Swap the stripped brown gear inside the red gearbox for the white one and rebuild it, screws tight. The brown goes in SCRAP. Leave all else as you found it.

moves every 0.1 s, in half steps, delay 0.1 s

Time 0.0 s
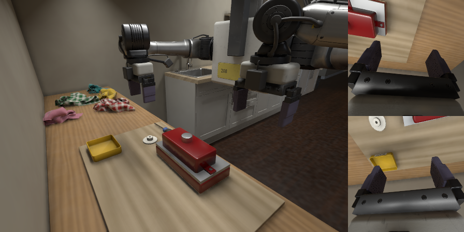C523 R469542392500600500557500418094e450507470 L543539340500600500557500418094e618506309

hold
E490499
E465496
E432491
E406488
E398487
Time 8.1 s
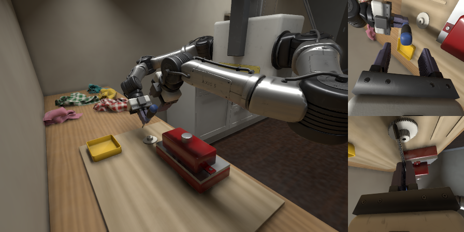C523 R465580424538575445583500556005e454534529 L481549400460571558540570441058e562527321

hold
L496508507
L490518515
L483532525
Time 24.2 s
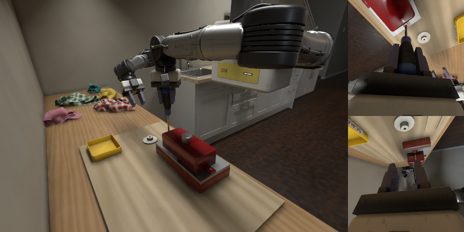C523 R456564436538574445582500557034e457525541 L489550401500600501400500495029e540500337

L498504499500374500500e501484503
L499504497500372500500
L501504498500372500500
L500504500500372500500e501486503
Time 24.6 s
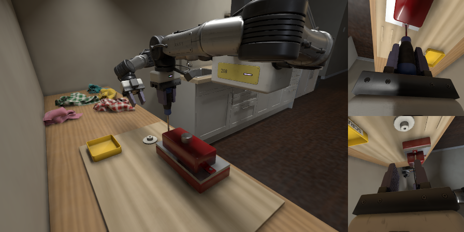C523 R456564436538574445582500557034e457525541 L489550401500600500440500420029e540497337

L501504498500374500500
L501504498500374500500
L501504498500372500500e501484503
L500504500500372500500
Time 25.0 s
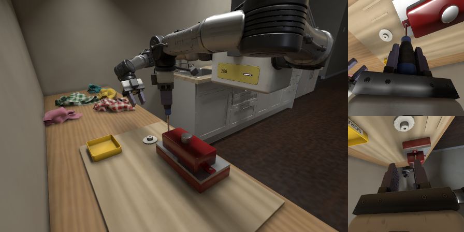C523 R456564436538574445582500557034e457525541 L489550401500600500524500403029e540494338

L500504500500374500500
L500504500500382500500e503480504
L501496498500422500500
L500488500500474500500
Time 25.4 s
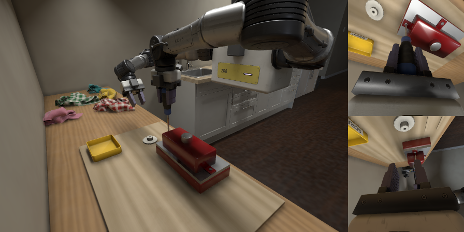C523 R456564436538574445582500557034e457525541 L489550401500600500584500445029e541490339

L500486500500540500500
L500492500500592500500
L500498500500620500500
L499500502500624500500e496518498
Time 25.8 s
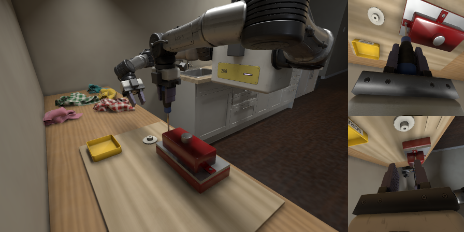C523 R456564436538574445582500557034e457525541 L489549401500600500547500412029e541492338

L499500502500624500500
L500500500500624500500e498512499
L500500500500626500500
L500498500500626500500
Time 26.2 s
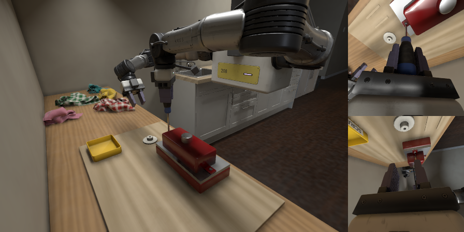C523 R456564436538574445582500557034e457525541 L489549401500600500461500408029e540495338

L500498500500624500500e498512499
L500500500500624500500
L502500501499624502500
L502500501500624500500e498514499
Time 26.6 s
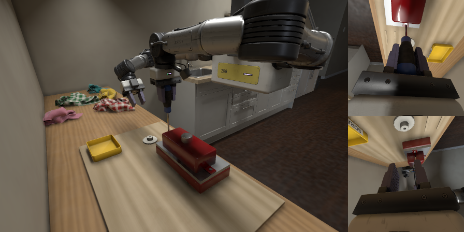C523 R456564436538574445582500557034e457525541 L489548401500600500404500471029e540499337

L502500501500624500500
L500500500500626500500e501506498
L500500500500626500500
L500500500500626500500
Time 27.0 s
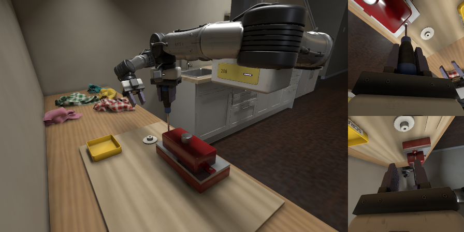C523 R456564436538574445582500557034e457525541 L489548401500600500417500555029e540500337

L500500500500626500500e498512499
L501500498500624500500
L501500498500624500500
L501502498500624500500e501510498
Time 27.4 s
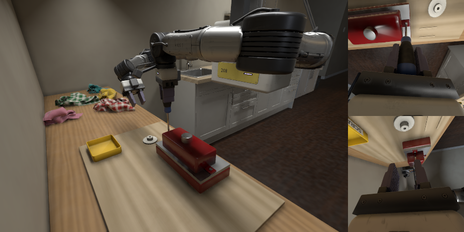C523 R456564436538574445582500557034e457525541 L489549401500600500490500599029e540503337

L500500500502626501500
L500504500500618500500
L500510500500576500500e501506498
L500514500500530500500
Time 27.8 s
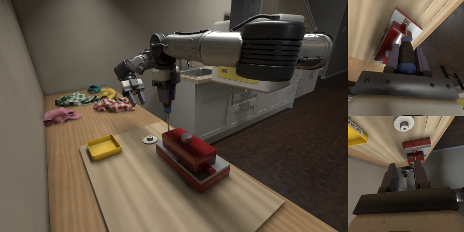C523 R456564436538574445582500557034e457525541 L490550401500600500561500579029e540505336

L500510500
L500506500500500500500
hold
hold
L500504500500452500500
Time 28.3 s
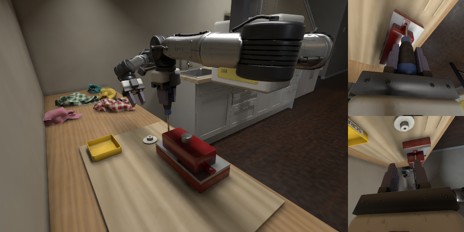C523 R456564436538574445582500557034e457525541 L489550401500600500563500578029e540505336

L500504500500402500500
L502504501500376500500e499496502
L501504503500374500500
L501504503500372500500
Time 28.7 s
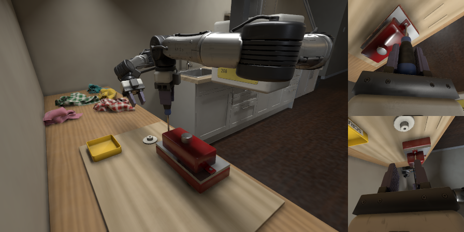C523 R456564436538574445582500557034e457525541 L490550401500600501504499600029e540504336

L499504502500372500500e498488504
L499504502500372500500
L500504500500372500500
L500504500500374500500
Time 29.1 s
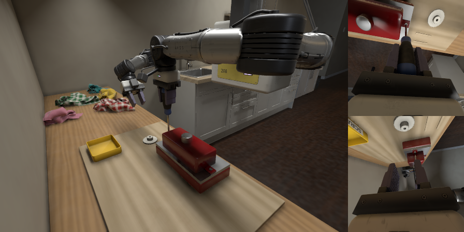C523 R456564436538574445582500557034e457525541 L489550401500600501425500566029e540503337

L500504500500374500500e498492504
L497504501498372499500
L497504501498372499500
L500504500500372500500e498490504
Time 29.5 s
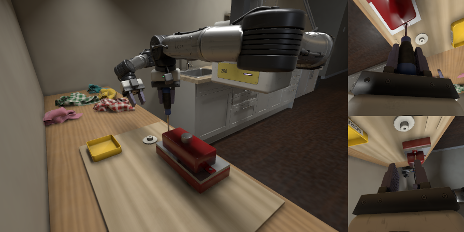C523 R456564436538574445582500557034e457525541 L489550401500600500401500485029e539501337

L501504498500372500500
L501504498500374500500
L500504500500374500500e502488501
L501504498500372500500
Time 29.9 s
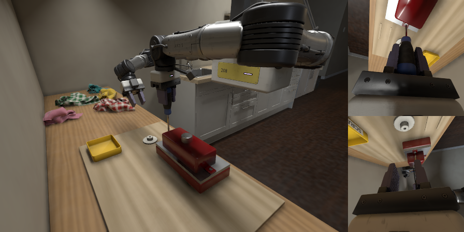C523 R456564436538574445582500557034e457525541 L489550401500600500449500414029e540499337

L501504498500372500500
L501504498500372500500e501486503
L500504500500374500500
L500504500500374500500
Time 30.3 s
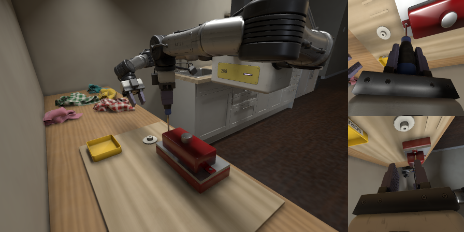C523 R456564436538574445582500557034e457525541 L489550401500600500534500406029e540496337

L500504500500380500500e501484503
L501496498500420500500
L500488500500474500500
L500486500500542500500
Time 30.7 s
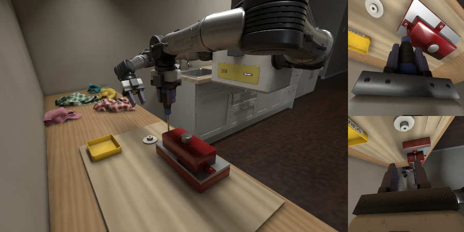C523 R456564436538574445582500557034e457525541 L489550401500600500585500447029e540493338

L500492500500594500500
L500498500500618500500
L499500502500624500500e498512499
L499500502500624500500
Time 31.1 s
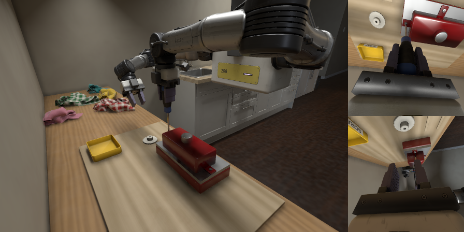C523 R456564436538574445582500557034e457525541 L489548401500600500537500407029e540496337

L499500502500624500500
L500498500500624500500e498512499
L500500500500626500500
L500500500500626500500
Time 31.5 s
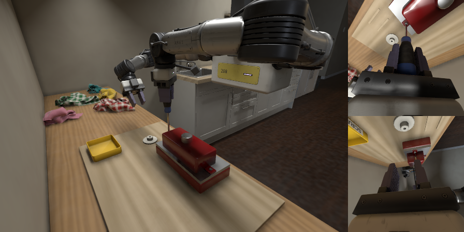C523 R456563436538574445582500557034e457525541 L489548401500600500451500413029e540498337

L502500501500624500500e497512501
L502500501499624502500
L500500500499624502500
L500500500500624500500e501506498
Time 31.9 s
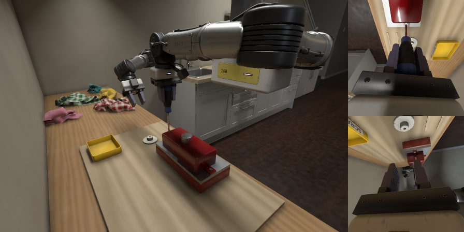C523 R456564436538574445582500557034e457525541 L489548401500600500402500482029e540501337

L500498500500626500500
L503500499500626500500
L503500499500624500500
L500500500500624500500e501504498
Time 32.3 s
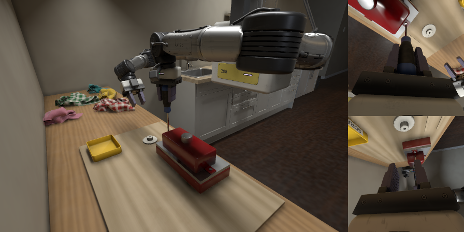C523 R456564436538574445582500557034e457525541 L490548401500600500424500564029e540504336

L498498499500626500500
L498500499500626500500
L500500500500624500500
L501502498500624500500e501506498
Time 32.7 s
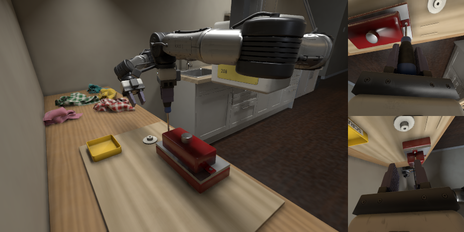C523 R456564436538574445582500557034e457525541 L489548401500600500501500600029e540505337

L501506498500616500500
L500510500500576500500
L500514500500532500500
L500510500
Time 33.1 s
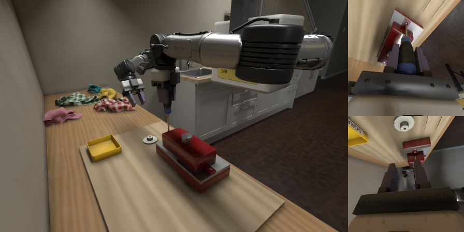C523 R456564436538574445582500557034e457525541 L489550401500600500562500578029e540507336

hold
hold
L500504500500450500500
L500504500500400500500e499492502
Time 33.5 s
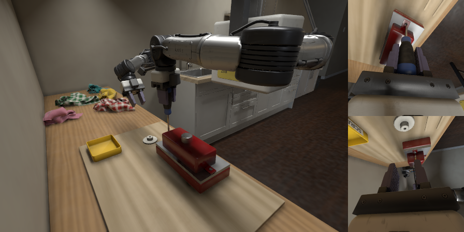C523 R456564436538574445582500557034e457525541 L489550401500600500562500579029e540507336

L502504501500376500500
L502504501500374500500
L501504503500372500500
L499504502500372500500
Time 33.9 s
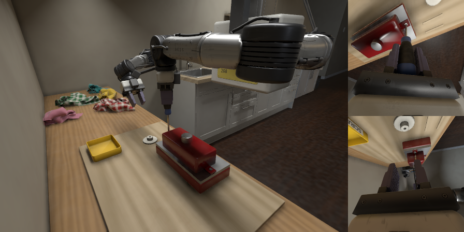C523 R456564436538574445582500557034e457525541 L490550401500600501482499598029e540506336

L499504502500372500500e499490502
L500504500500372500500
L500504500500372500500
L500504500500374500500
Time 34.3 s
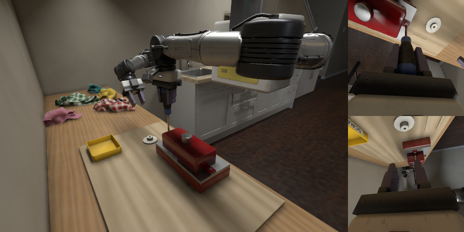C523 R456564436538574445582500557034e457525541 L489550401500600501412500548029e540504336

L500504500498374499500e498488504
L498504499498374499500
L498504499500372500500
L500504500500372500500
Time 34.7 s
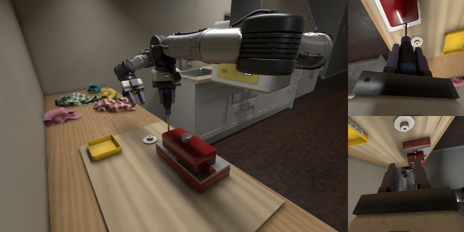C523 R456564436538574445582500557034e457525541 L489550401500600500407500464029e540503337

L500504500500372500500e499492502
L500504500500372500500
L501504498500374500500e503488499
L501504498500374500500
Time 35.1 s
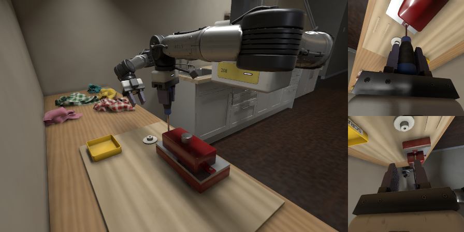C523 R456564436538574445582500557034e457525541 L489550401500600500470500405029e540501337

L501504498500372500500
L500504500500372500500e502486501
L500504500500374500500
L501504498500382500500
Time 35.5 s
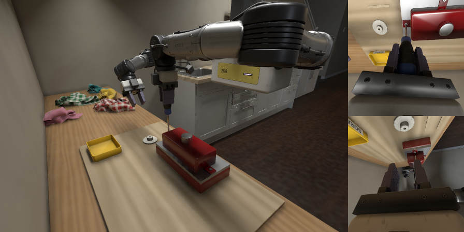C523 R456564436538574445582500557034e457525541 L489550401500600500554500416029e540498337

L501496498500422500500
L500488500500474500500
L500486500500542500500
L500492500500594500500e501500498
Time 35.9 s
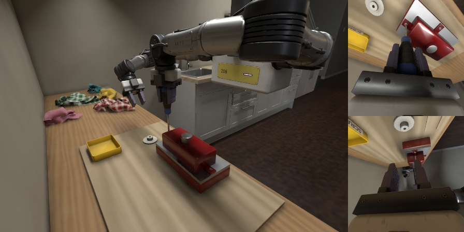C523 R456564436538574445582500557034e457525541 L489549401500600500583500444029e540497337

L500498500500618500500e497508501
L499500502500624500500
L499500502500624500500
L499498502500624500500e497510501
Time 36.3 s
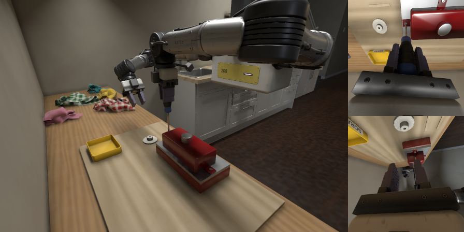C523 R456564436538574445582500557034e457525541 L489548401500600500515500401029e540500337

L500500500500624500500
L500500500500626500500
L500500500500626500500e501506498
L502500501499624502500
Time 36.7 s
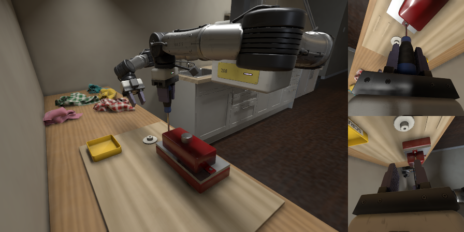C523 R456564436538574445582500557034e457525541 L489548401500600500433500425029e540502337

L502500501499624502500
L502500501500624500500
L500500500500624500500e501504498
L500498500500626500500
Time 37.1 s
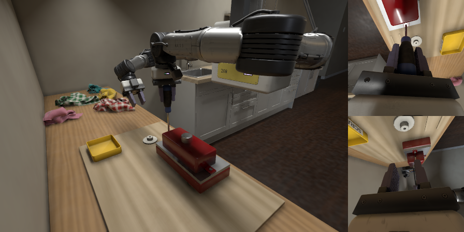C523 R456564436538574445582500557034e457525541 L489548401500600500400500503029e540504337

L501498498500626500500
L500500500500624500500
L501500498500624500500
L500500500500626500500e501504498
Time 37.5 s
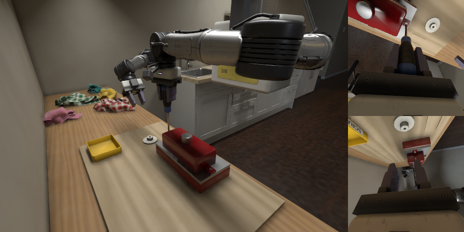C523 R456564436538574445582500557034e457525541 L489548401500600500439500579029e540506337

L501500498500626500500
L500500500499624502500
L500502500500626500500
L500504500500618500500e500506500
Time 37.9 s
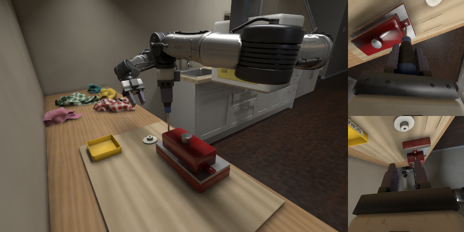C523 R456564436538574445582500557034e457525541 L489548401500600500523500597029e539507336

L498512499500576500500
L499514497500530500500
L501512498
hold
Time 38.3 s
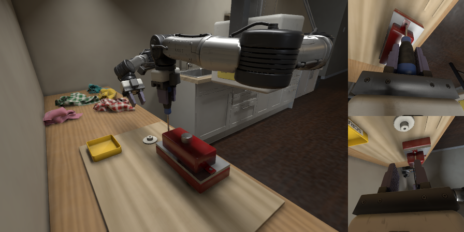C523 R456564436538574445582500557034e457525541 L489550401500600500563500578029e540508336

hold
hold
L502504501500452500500
L502504501500402500500
L502504501500376500500e499492502
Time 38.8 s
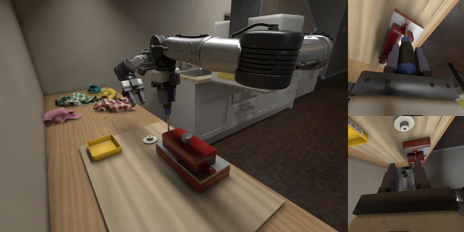C523 R456564436538574445582500557034e457525541 L489550401500600500546500589029e540508336

L499504502500374500500
L499504502500372500500
L499504502500372500500
L499504502500372500500
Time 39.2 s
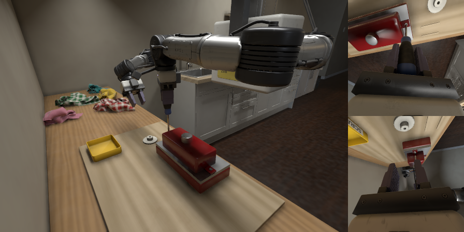C523 R456564436538574445582500557034e457525541 L489550401500600501461500592029e540507336

L499504502500372500500e499492502
L499504502500372500500
L500504500500374500500
L500504500500374500500
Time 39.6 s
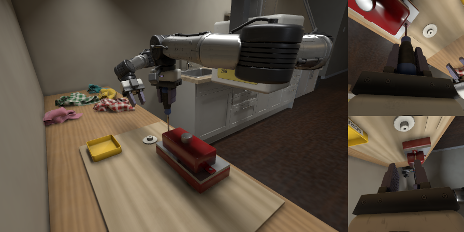C523 R456564436538574445582500557034e457525541 L489550401500600501404500528029e539506337

L500504500500372500500e499494502
L500504500498372499500
L500504500500372500500
L500504500500374500500e499494502
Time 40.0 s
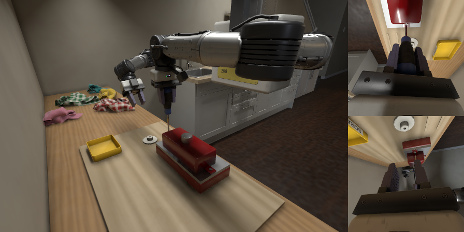C523 R456564436538574445582500557034e457525541 L489550401500600500417500444029e540505337

L500504500500374500500
L500504500500372500500e498490504
L501504498500372500500
L501504498500372500500
